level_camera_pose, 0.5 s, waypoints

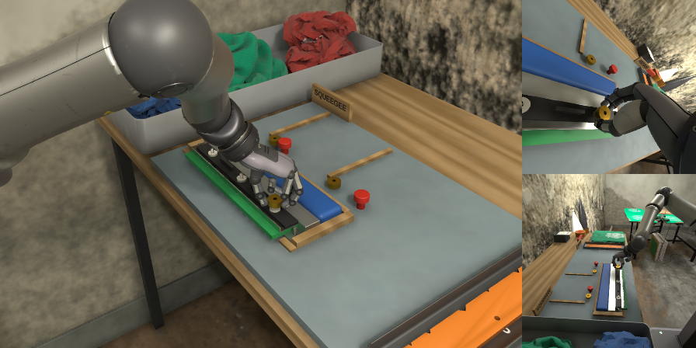R 9 521 684, 0 100 0, 100 0 -2, 21, tips 12 21 104, 20 55 105, 5 54 105, -9 36 47. Base. Camera 582, -2 57 82, 100 3 0
R502630421500600500600500498021t500500500i500500500m500500500r500500500 B500500500

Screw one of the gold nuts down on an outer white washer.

R505630421500600500600500496041t501489500i500510500m500511500r500498505
